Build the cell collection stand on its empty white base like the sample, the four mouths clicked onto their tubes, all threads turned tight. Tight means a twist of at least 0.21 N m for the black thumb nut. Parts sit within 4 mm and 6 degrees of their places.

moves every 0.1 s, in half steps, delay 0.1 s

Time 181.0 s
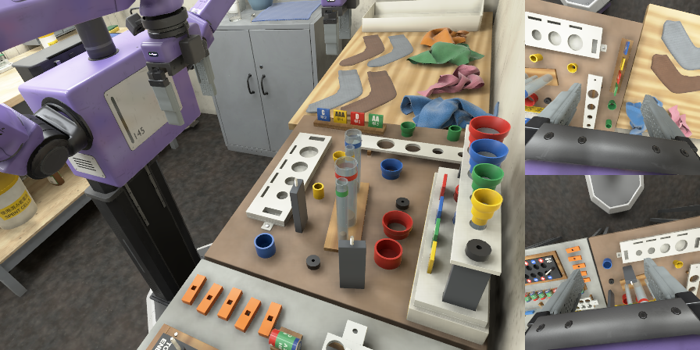C539 R459568389500600500546500589094e392519339 L538580466500600500546500589094e485534531

hold
R497504487500494500500
R492508469500484500500
R488514445500472500500
R485518426500462500500
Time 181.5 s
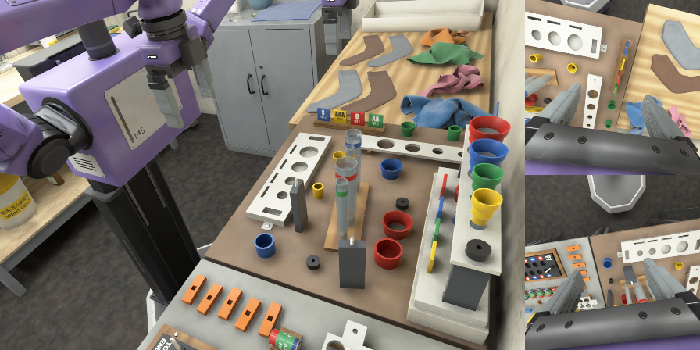C539 R459569387500600500541500591094e391520338 L538580466500600500546500589094e485534531

R483522415500456500500e470556442
R481522410500454500500e467562444
R481522410500452500500e466562448
R481524410498452501500e465560453
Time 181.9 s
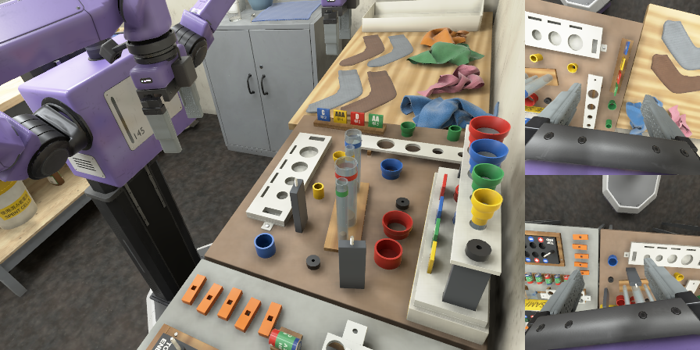C539 R456572373500600501518499598094e386528329 L538580466500600500546500589094e485534531

R481524410498452501500
R481524410498454501500
R481522410500454500500
R481522410500454500500
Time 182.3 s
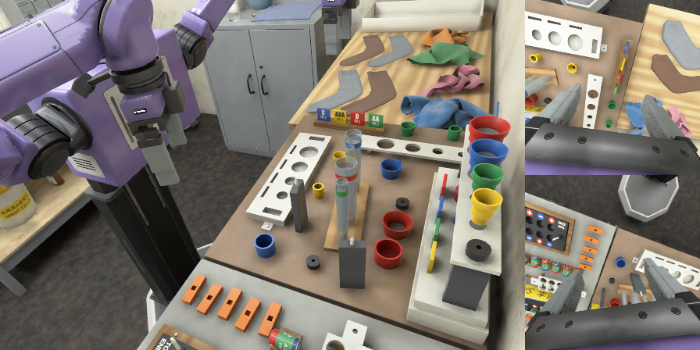C539 R453576359500600500491500600094e380538322 L538580466500600500546500589094e485534531

R481522410498454499500
R481524410498454499500
R482522412498454499500
R482520419499458502500e473548486
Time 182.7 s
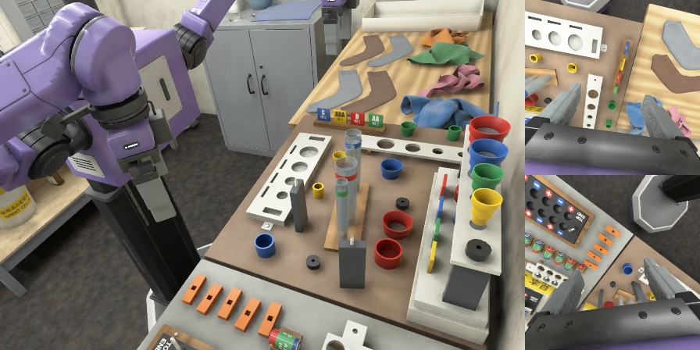C539 R450580344500600500466500594094e374546318 L538580466500600500546500589094e485534531

R485516432499464502500
R489514447498472501500
R492510467498482499500
R496504482
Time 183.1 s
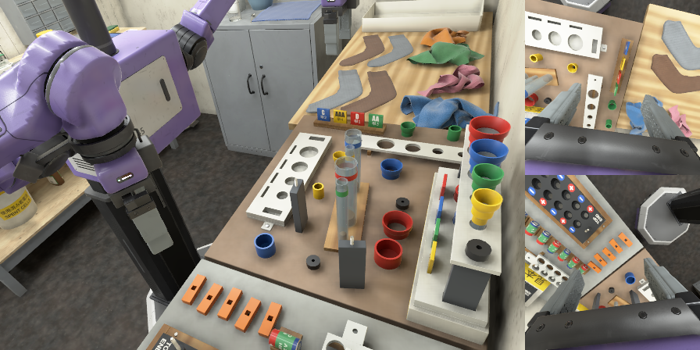C539 R448583333500600500448500585094e370553316 L538580466500600500546500589094e485534531

hold
hold
hold
B502500501
B511500509
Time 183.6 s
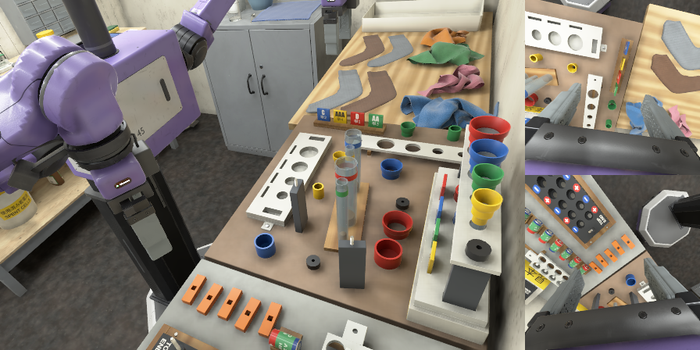C539 R447583332500600500445500584094e369554316 L538580466500600500546500589094e485534531

B526501522
R508502500 L506502500 B541501535
B548502539
B546501537
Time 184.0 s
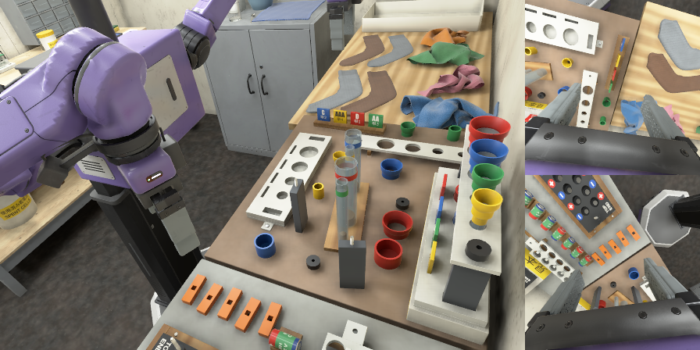C539 R460582331501600500441501581094e385554311 L543579470501600500541500591094e489534532

B535501529
B518500515
R483494502 L485492502
hold
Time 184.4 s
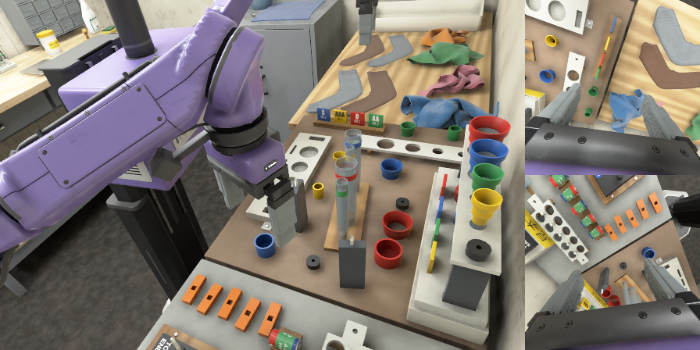C539 R487583331499600500434500576094e410554305 L557580477499600500533500594094e495534534

hold
hold
hold
hold
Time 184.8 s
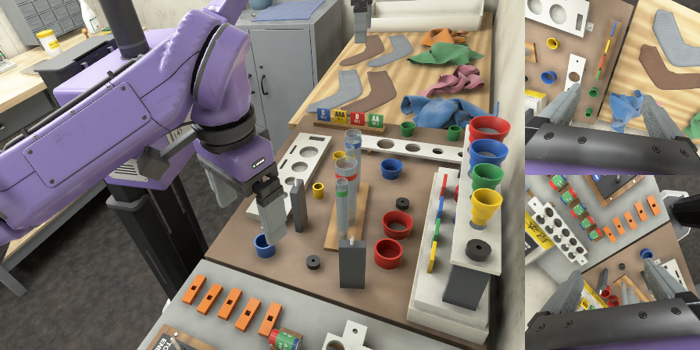C539 R484583331500600500435500576094e409554305 L555579477500600500533500594094e494534534

hold
hold
hold
hold
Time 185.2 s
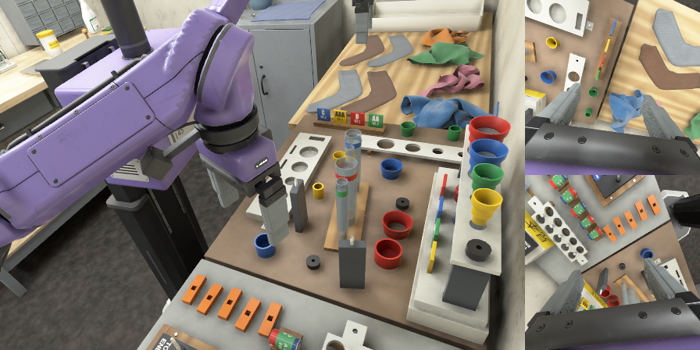C539 R484583331500600500435500576094e409554305 L555579477500600500533500594094e495534534

hold
hold
hold
R499500502500504500500
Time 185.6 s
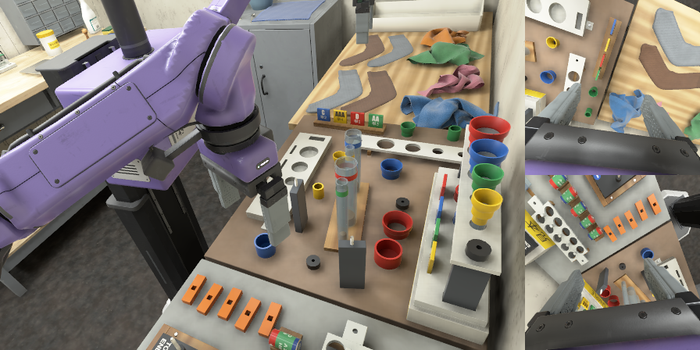C539 R485583331500600500435500576094e409554305 L556580477500600500533500594094e495534534

R501500504500516500500
R504502509499536502500e498478506
R505502512501560502500e497464512
R504500509499582502500e491452516
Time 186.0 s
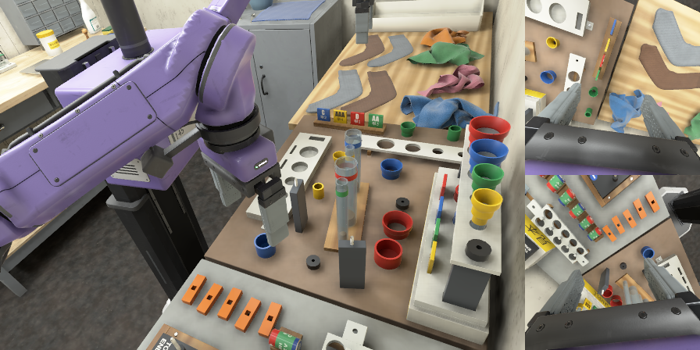C539 R485583332500600500440500580094e409554305 L556580477500600500533500594094e495534534

R501500504499596502500e487448519
R499498498500600500500e480448521
R498498491501592498500e478454521
R497496487499576498500e478464519
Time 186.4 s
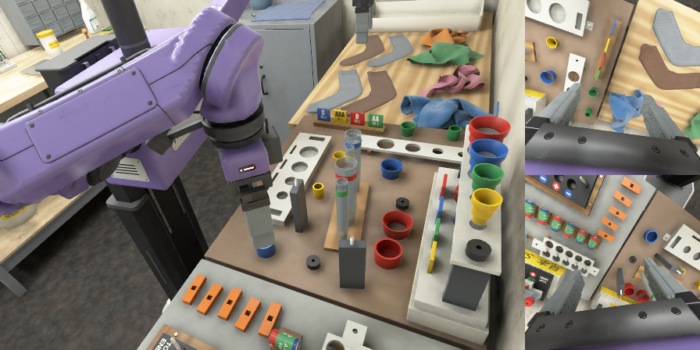C539 R485583333499600500485500599094e407545308 L556580477500600500533500594094e495534534

R499496489499550498500e484476512
Re492486508
hold
R500502500500502500500
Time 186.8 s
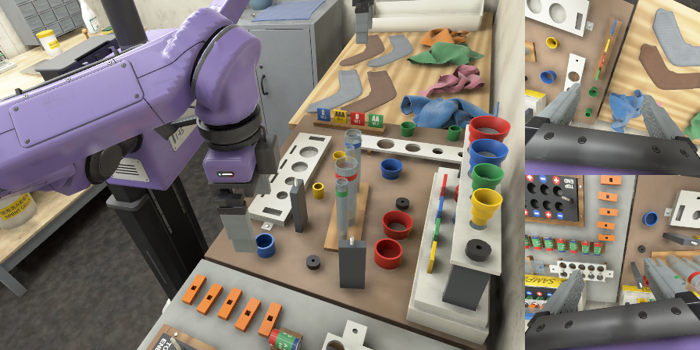C539 R485583331500600500520500598094e405541310 L555579477500600500533500594094e495534534

R500500500
hold
L500500500500500500460
L515512490499502496460
L538532475498502491468
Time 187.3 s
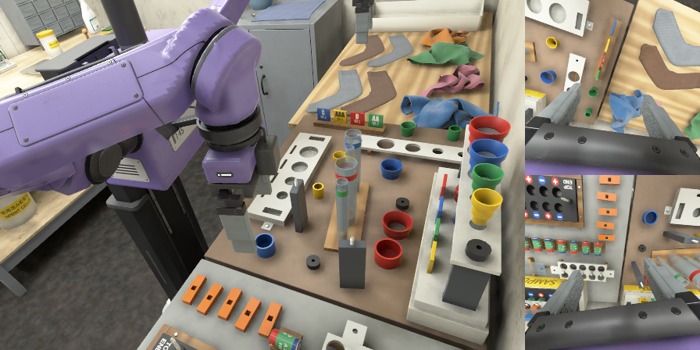C539 R485583331500600500521500598094e404540311 L555580477500600500533500594080e495534534

L564554455495504486500
L584570442493506481500
L597580433491508479500e556528453
L602584430492508477500e559536450
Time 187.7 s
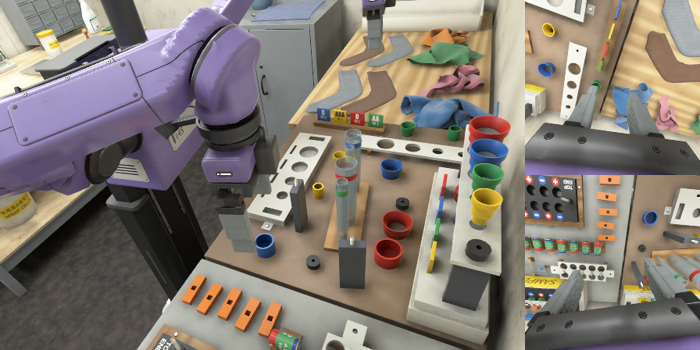C539 R485583331500600500521500598094e404540311 L564586471506600498535500594048e499536529

L604584428490508477500
L604584428490508477500
L605584427490510477500
L605584427490510477500
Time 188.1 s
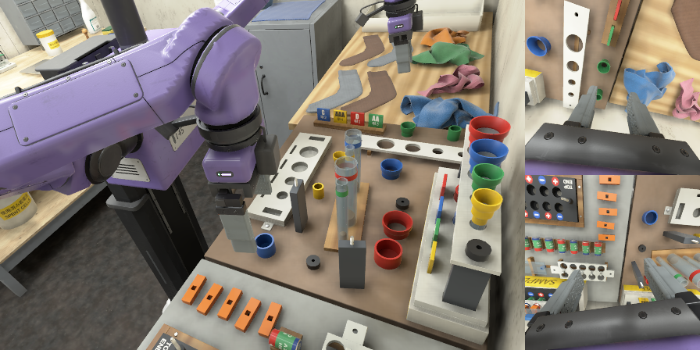C539 R485583331500600500521500598094e404540311 L580600460517598493539500592048e509541520

L603584426488508476500
L602584428488508476500e544562427
L592586434490506477500e539568432
L579588445491506479500
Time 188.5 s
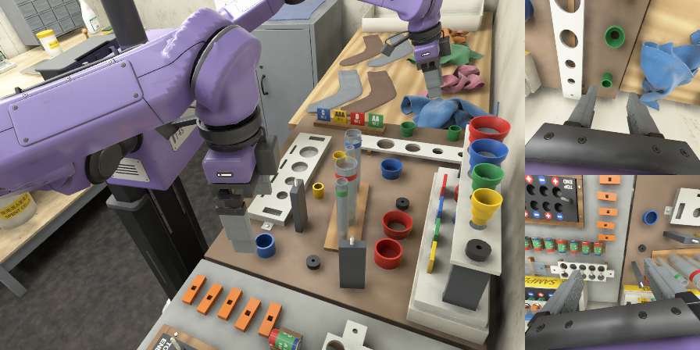C539 R485583331500600500521500598094e404540311 L597613448528595486543500590048e517549508

L556582461
L532568480
L513546491497502495500
hold
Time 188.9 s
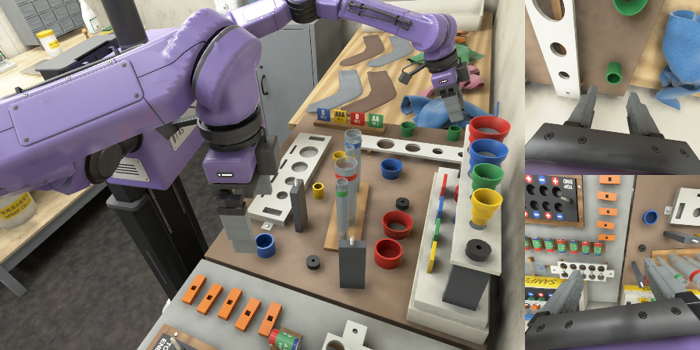C539 R485583331500600500521500598094e404540311 L607627441535592482545500589048e521559499

L501508498
hold
hold
hold
L502522501
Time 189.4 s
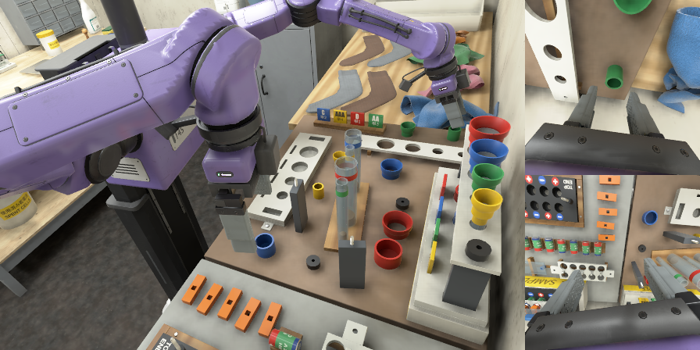C539 R485583331500600500521500598094e404540311 L608630440536591481546500589048e522560498

L502540499
L502552499
L502546499
L502530501
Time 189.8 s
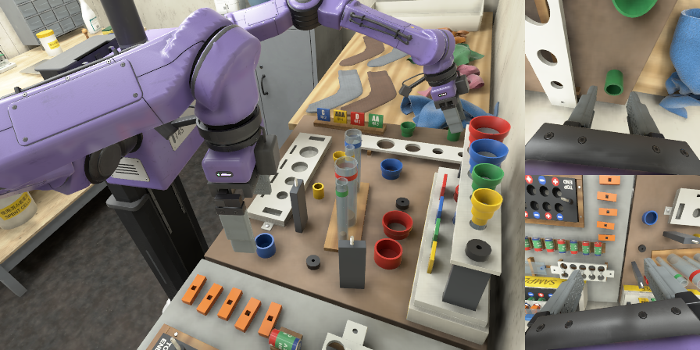C539 R485583331500600500521500598094e404540311 L608635440536591481546500589048e522563497

hold
hold
L498500499500500500476
hold
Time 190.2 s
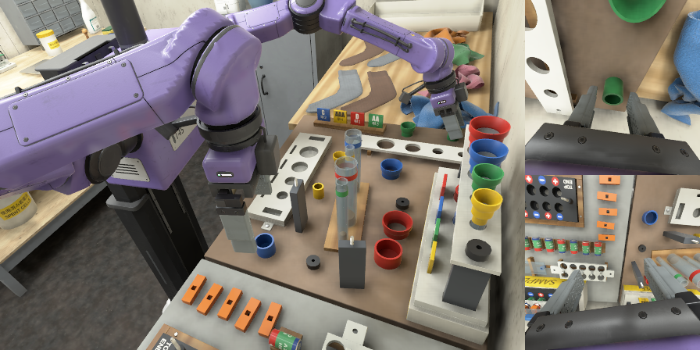C539 R485583331500600500521500598094e404540311 L608638440536591481546500589048e523564496

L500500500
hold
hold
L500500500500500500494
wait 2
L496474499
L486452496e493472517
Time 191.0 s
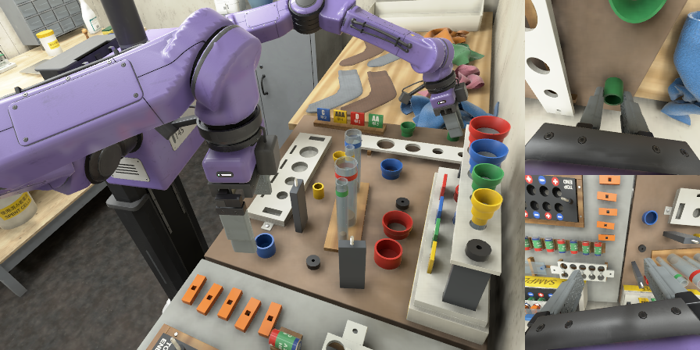C539 R485583331500600500521500598094e404540311 L608639440536591481546500589029e523564496

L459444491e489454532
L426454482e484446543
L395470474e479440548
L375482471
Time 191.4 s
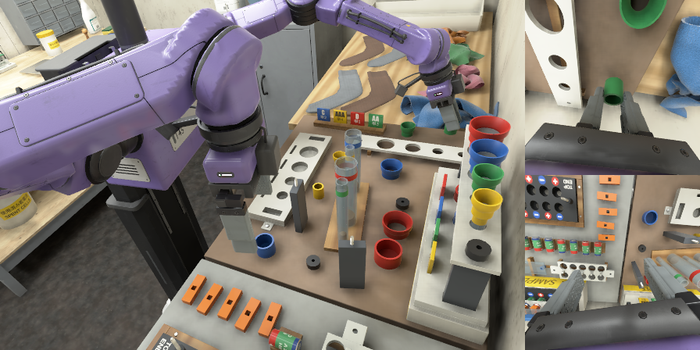C539 R485583331500600500521500598094e404540311 L603631439537591481546500589029e521558501

L364490468
L358492466499500502504
L356492466e473444516
L356492466e475448510
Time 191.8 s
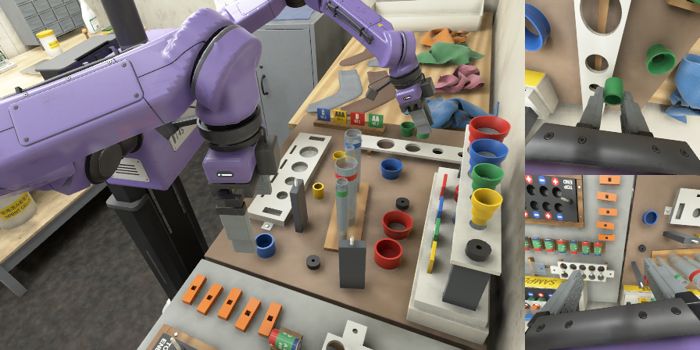C539 R485583331500600500521500598094e405540311 L583629433537591481546500589029e517548507

L358492466e475452500
L358492464e475450491
L360492465e476452481
L358492464e476452473
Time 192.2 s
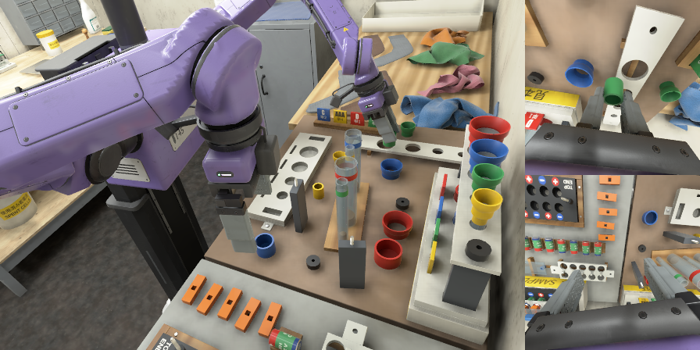C539 R485583331500600500521500598094e405540311 L560627428537591481546500589029e512539508

L358492466e476452465
L358492466e476452458
L360492467e474452450
L360492465e470454440
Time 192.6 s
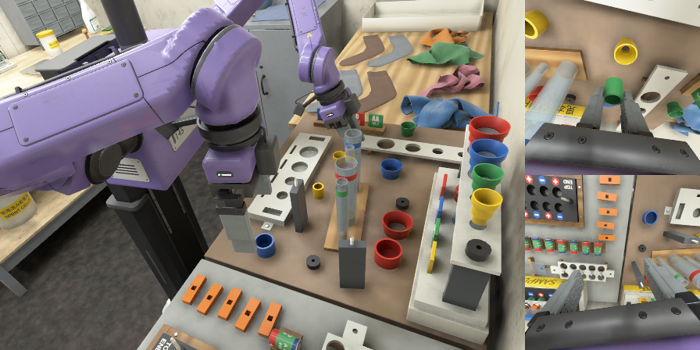C539 R485583331500600500521500598094e405540311 L537626422536591481545500589029e508531503

L360492465e466454433
L362492465e463458428
L373496470e463464428
L391506475e469474432
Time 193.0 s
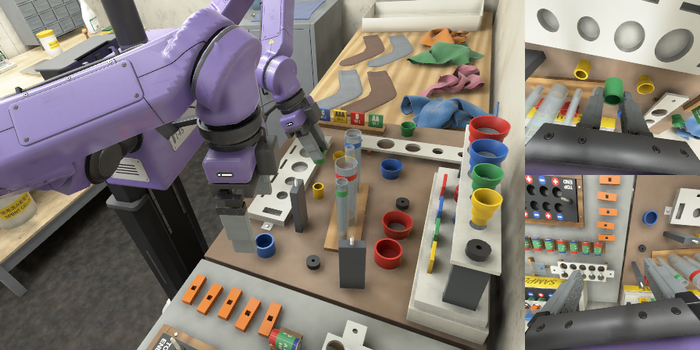C539 R485583331500600500521500598094e405540311 L514624416537591481545500589029e503523493

L424522482e479488439
L454536488e494502447
L479540494e503510457
L492538498e507514467
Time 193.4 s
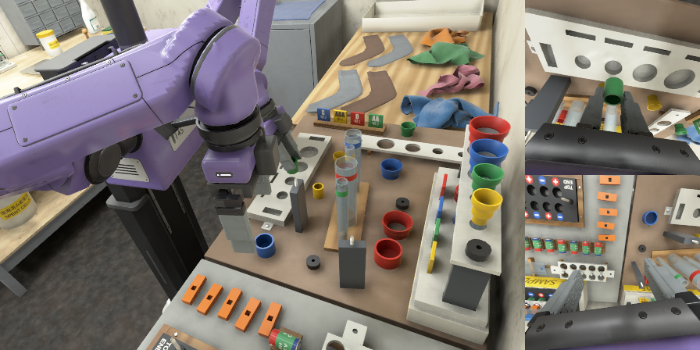C539 R485583331500600500521500598094e404540311 L500627413536591481546500589029e499520482

L498526499e505510481
Le503506490
hold
hold
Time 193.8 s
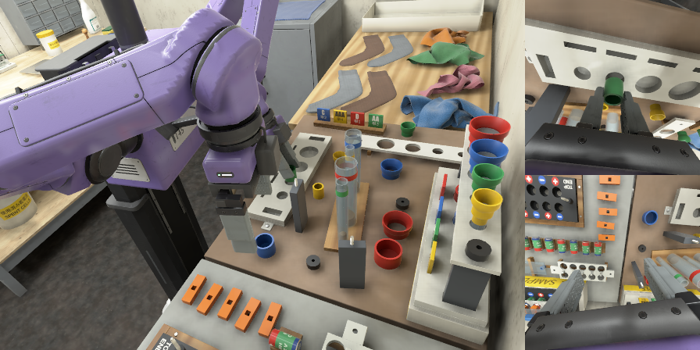C539 R485583331500600500521500598094e404540311 L499632412536591481546500589029e500522478

L499500502
L499504502501500498500
L499506504
L499510502
L499512502
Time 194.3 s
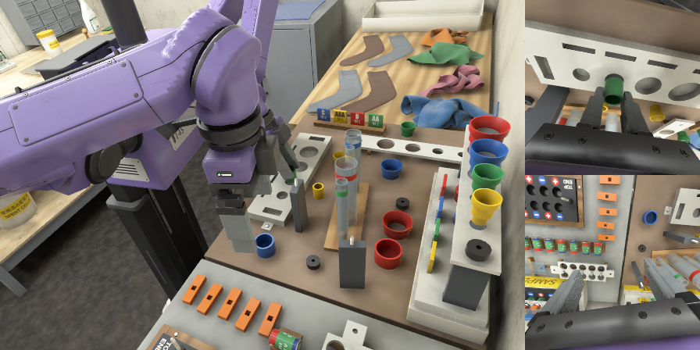C539 R485583331500600500521500598094e404540311 L499632413537591481546500589029e500522477

L500514500
L500514500
L500514500
L500514500
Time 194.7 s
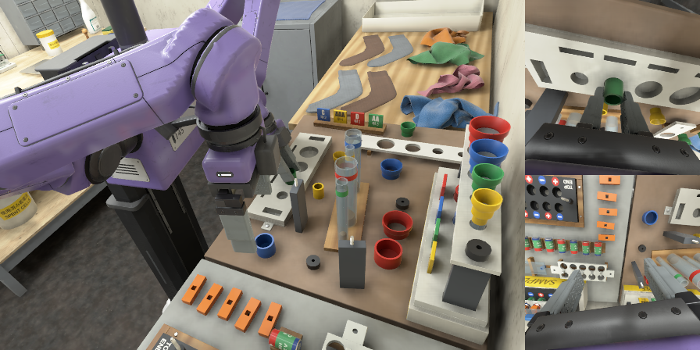C539 R485583331500600500521500598094e404540311 L499635413537591481546500589029e500522476

L500514500
L500514500
hold
hold
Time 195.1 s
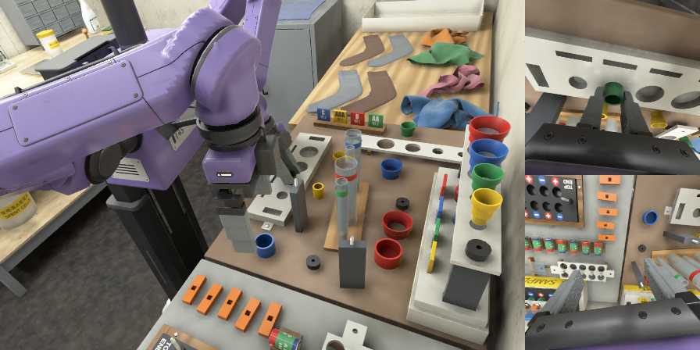C539 R485583331500600500521500598094e404540311 L499637413537591481546500589029e500523474

hold
L499502502500500500510
hold
hold
hold
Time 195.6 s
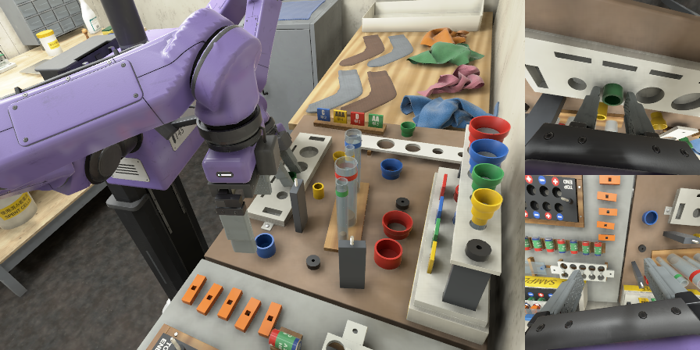C539 R485583331500600500521500598094e404540311 L499637413537591481546500589039e501524473

L500494500
L501474498e499492520
L505452495501500502500
L516444488507498512500
L528450479511500522500
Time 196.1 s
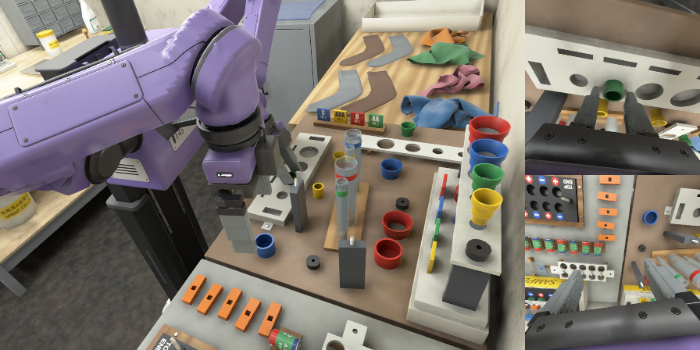C539 R485583331500600500521500598094e404540311 L499634413537591481546500589039e500523476

L539464471516500531500
L547474465519500538505e550552522
L552482462520500541500e551560503
L549488463519500538500e546562490
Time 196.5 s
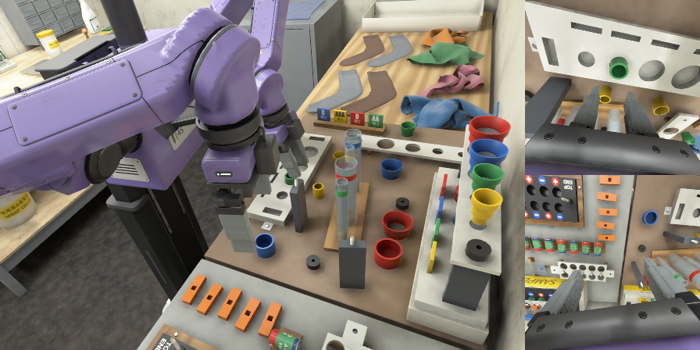C539 R485583331500600500521500598094e404540311 L504627409523597489545499589041e504526482

L541502470516500533500
L529518477512500524500
L518532486508500515500
L508536492
